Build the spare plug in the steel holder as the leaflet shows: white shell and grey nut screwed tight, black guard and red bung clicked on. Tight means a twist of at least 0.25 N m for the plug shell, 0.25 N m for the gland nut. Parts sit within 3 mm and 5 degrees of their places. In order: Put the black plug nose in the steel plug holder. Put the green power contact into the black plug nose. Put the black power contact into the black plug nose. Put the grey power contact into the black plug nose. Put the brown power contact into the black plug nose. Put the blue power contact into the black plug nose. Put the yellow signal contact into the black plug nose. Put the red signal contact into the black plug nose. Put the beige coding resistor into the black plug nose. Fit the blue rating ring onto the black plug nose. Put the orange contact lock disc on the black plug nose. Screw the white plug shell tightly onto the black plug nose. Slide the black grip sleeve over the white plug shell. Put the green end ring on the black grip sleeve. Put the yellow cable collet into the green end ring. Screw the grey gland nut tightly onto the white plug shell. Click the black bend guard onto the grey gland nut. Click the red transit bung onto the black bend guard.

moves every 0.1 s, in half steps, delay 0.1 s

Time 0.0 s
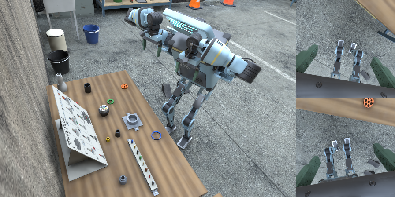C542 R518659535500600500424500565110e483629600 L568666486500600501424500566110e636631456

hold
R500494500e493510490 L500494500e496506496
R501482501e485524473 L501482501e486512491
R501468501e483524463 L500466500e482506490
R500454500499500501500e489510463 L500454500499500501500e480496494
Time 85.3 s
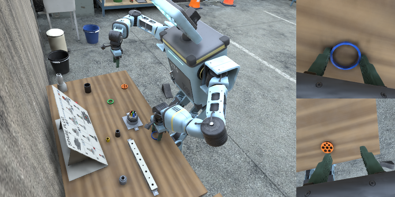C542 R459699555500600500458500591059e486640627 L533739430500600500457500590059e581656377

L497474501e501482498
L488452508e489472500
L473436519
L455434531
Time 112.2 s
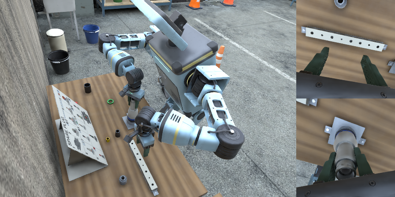C542 R495703455500600500420500560035e451639517 L510699380500600500457500590067e582641354

R500502500500608500500
R498502499500608500500
R498502499500608500500e503490497
R500502500499608502500
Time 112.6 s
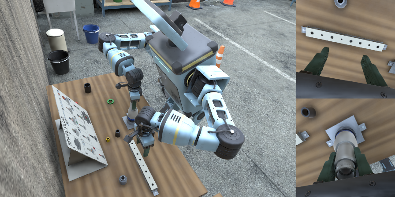C542 R495703455501600500489500599035e451638517 L510699380500600500457500590067e582641354

R500502500499608502500
R498502499500608500500
R498502499500608500500
R498502499499608502500e503488497
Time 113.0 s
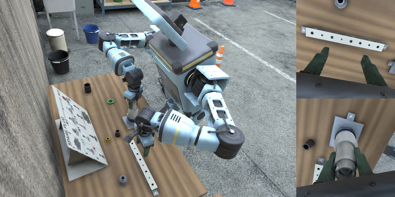C542 R495703455501600500565500576035e451637517 L510699380500600500457500590067e582641354

R500502500499608502500
R498502499500608500500
R498502499502606501500
R500502500502608501500
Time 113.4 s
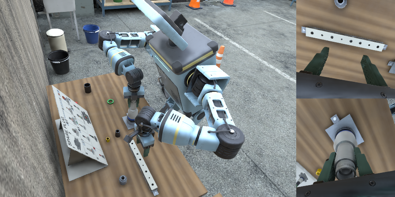C542 R495703455501600500600499506035e451635517 L510699380500600500457500590067e582640354

R500502500499608502500e503488497
R499502502499608502500
R498502499500608500500
R498502499502608501500e504490495
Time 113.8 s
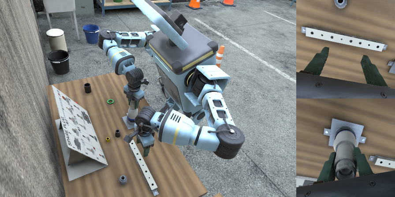C542 R495703455500600499573499431035e451633517 L510699380500600500457500590067e582640354

R500502500502608501500
R500502500500608500500
R500502500500606500500
R500502500500606500500e503486497
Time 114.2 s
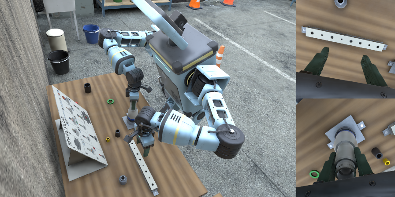C542 R495703455500600500500500400035e452632517 L510699380500600500457500590067e582640354

R500502500500600500500
R500502500500564500500
hold
hold
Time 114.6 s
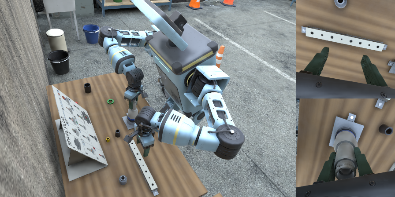C542 R495704455500600500445500416035e452629517 L510699380500600500457500590067e582641354

hold
R500502500500500500510
R500502500500500500509
hold
hold
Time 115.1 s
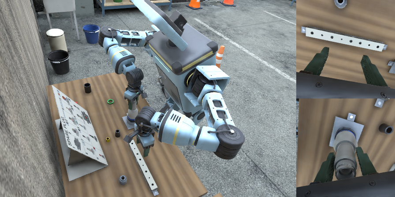C542 R495704455500600500444500417044e452629517 L510699380500600500457500590067e582641354

R501500498500474500500
R500500500500432500500
R500500500500402500500
R500500500500392500500
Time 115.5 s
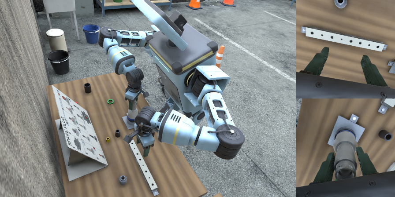C542 R495704455500600500466500406044e452630517 L510699380500600500457500590067e582641354

R500500500500392500500
R498500499500392500500e500504500
R500500500502390501500
R500500500500392500500
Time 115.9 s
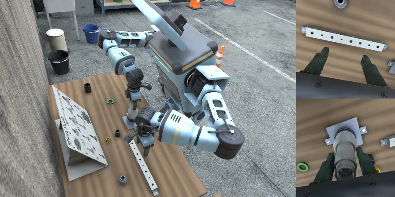C542 R495704455500600500545500411044e452633517 L510699380500600500457500590067e582641354

R500500500500392500500
R500498500500392500500
R500500500500392500500
R500500500500392500500
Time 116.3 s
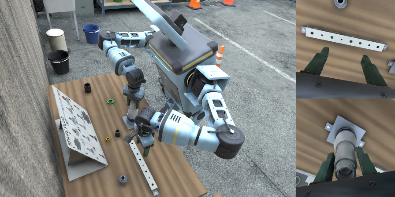C542 R495704455500600500596500472044e451635517 L510699380500600500457500590067e582640354

R500500500501390498500e500502500
R500500500501390498500
R500500500500392500500
R500500500500392500500
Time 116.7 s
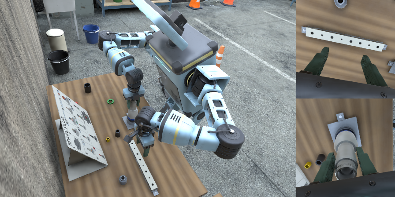C542 R495704455500600500586500552044e451636517 L510699380500600500457500590067e582640354

R500500500500392500500
R500500500500392500500
R500500500500392500500
R500500500500392500500e500500500
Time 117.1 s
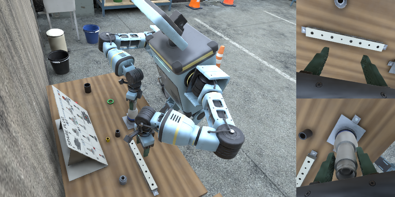C542 R495704455500600500521500598044e451638517 L510699380500600500457500590067e582640354

R500500500500392500500
R500500500500390500500
R500500500500390500500
R500500500500392500500
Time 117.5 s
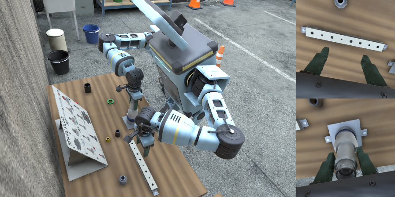C542 R495704455500600500443500582044e451639517 L510699380500600500457500590067e582640354

R500500500502392501500
R500500500502392501500e501498498
R500500500501392498500
R500500500501392498500
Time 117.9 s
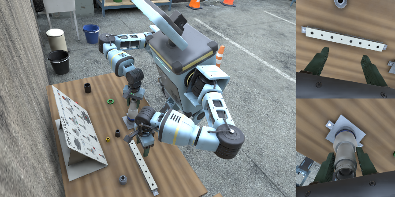C542 R495704455500600500401500514044e451639517 L510699380500600500457500590067e582640354

R500500500500416500500
R500500500500460500500
R500500500500490500500
hold
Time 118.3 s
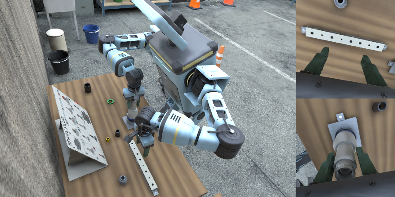C542 R495703455500600500410500457044e451640518 L510699380500600500457500590067e582640354

R500500500500500500460
R500500500500500500460
R500500500500500500465
hold
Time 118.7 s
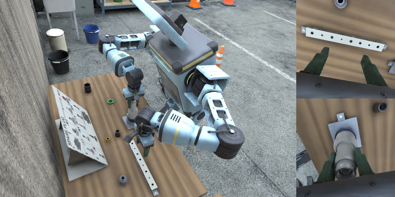C542 R495703455500600500410500456035e451640518 L510699380500600500457500590067e582640354

R500500500500526500500
R500500500500568500500
R500500500500598500500e501492498
R500500500500608500500
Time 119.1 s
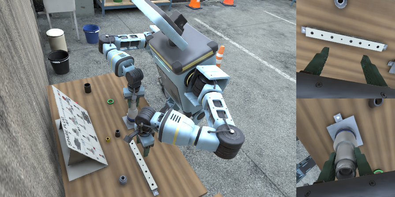C542 R495704455500600500402500479035e451640518 L510699380500600500457500590067e582640354

R500500500500610500500
R500500500500608500500
R500500500500608500500
R500500500500610500500e503490499
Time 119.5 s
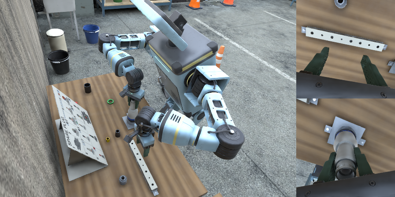C542 R495704455500600500418500557035e451639517 L510699380500600500457500590067e582641354

R498500499500610500500
R498500499500608500500
R500500500499608502500
R500500500499610502500
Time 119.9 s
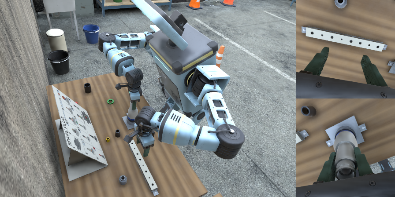C542 R495704455501600500485500599035e451638517 L510699380500600500457500590067e582640354

R498500499499610502500e500490500
R498500499499610502500
R498500499499608502500
R498500499499608502500e503488497
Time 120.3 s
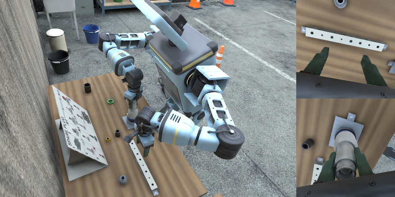C542 R495704455501600500563500578035e451637517 L510700380500600500457500590067e582641354

R498500499499610502500
R498500499501610503500
R498500499501608503500
R498500499499608502500e503488499
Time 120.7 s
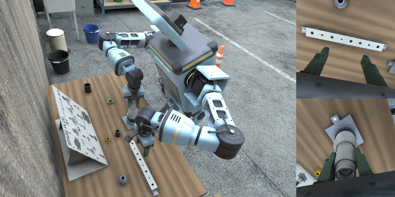C542 R495704455501600500600499507035e451636517 L510699380500600500457500590067e582641354

R498500499499610502500
R498500499499610502500
R498500499500608500500e503488497
R498500499500608500500
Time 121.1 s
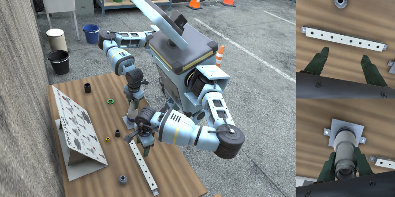C542 R495704455500600500573499431035e451634517 L510699380500600500457500590067e582640354

R500500500501610503500
R500500500501610503500
R500500500500608500500
R500500500500608500500e503488499
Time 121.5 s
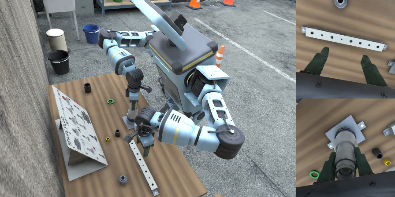C542 R495704455500600500499500400035e452632517 L510699380500600500457500590067e582641354

R500500500500584500500
R500498500500542500500
hold
hold
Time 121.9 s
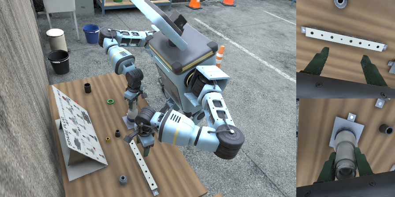C542 R495704455500600500444500417035e452630517 L510699380500600500457500590067e582641354

hold
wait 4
R501496498500500500510
R501496498500500500509
hold
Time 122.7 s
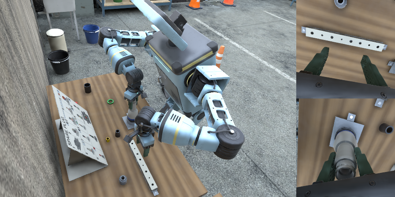C542 R495704455500600500444500417044e452630517 L510699380500600500457500590067e582641354

hold
R499502502500476500500
R499502502500432500500
R500500500500402500500
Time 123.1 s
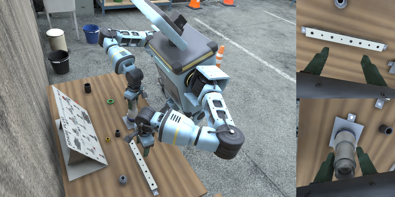C542 R495704455500600500450500414044e452630517 L510699380500600500457500590067e582641354

R500500500500392500500
R500500500500390500500e501504498
R500500500500392500500
R500500500500392500500
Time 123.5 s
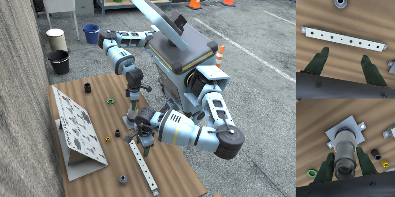C542 R495704455500600500525500403044e452632517 L510699380500600500457500590067e582641354

R500500500500392500500
R500500500500390500500
R500500500500390500500
R500500500500392500500e500502500
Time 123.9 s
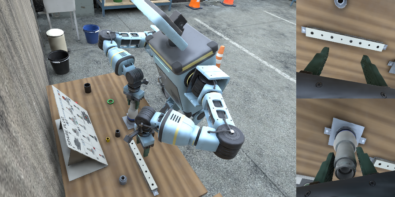C542 R495704455500600500588500452044e451635517 L510699380500600500457500590067e582641354

R500500500500392500500
R500500500500390500500
R500500500501390498500
R500500500501392498500
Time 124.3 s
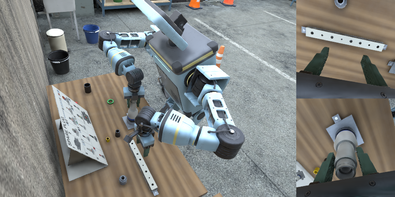C542 R495704455500600500595500532044e451636517 L510699380500600500457500590067e582640354

R500500500500392500500
R500500500500390500500e500500500
R500500500500392500500
R500500500500392500500
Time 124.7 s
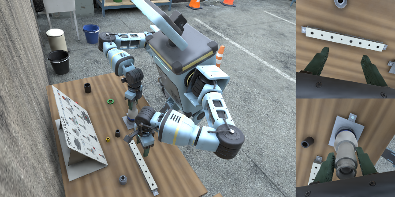C542 R495704455500600500541500591044e451637517 L510699380500600500457500590067e582640354

R500500500500392500500
R498500499500392500500
R500500500500390500500
R500500500500390500500
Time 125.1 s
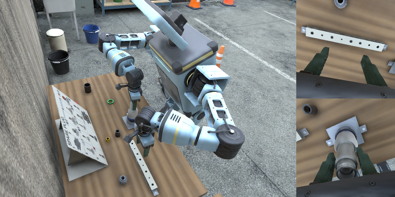C542 R495704455500600500462500592044e451639517 L510699380500600500457500590067e582640354

R500500500500392500500e500498500
R500500500502392501500
R500500500502390501500
R500500500501390498500
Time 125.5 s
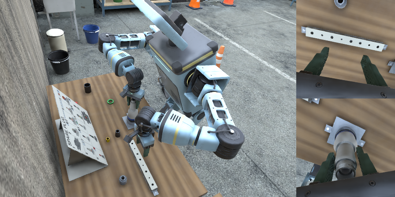C542 R495704455500600500406500534044e451639517 L510699380500600500457500590067e582641354

R500500500501392498500
R500500500500416500500
R500500500500460500500
R500500500500490500500
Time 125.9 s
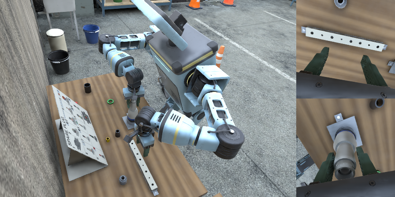C542 R495703455500600500408500461044e451641517 L510699380500600500457500590067e582641354

hold
R500500500500500500460
R500500500500500500460
R500500500500500500463
